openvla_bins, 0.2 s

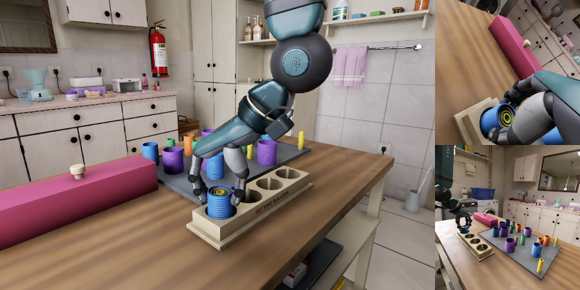R 3 83 430, 4 94 34, -92 -10 38, 37, tips 16 20 124, 24 71 125, 7 72 125. Camera 274, -2 -95 -30

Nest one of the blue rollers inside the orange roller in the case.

128 130 128 128 128 128 91 128 122 129 129 130 128 128 132 129
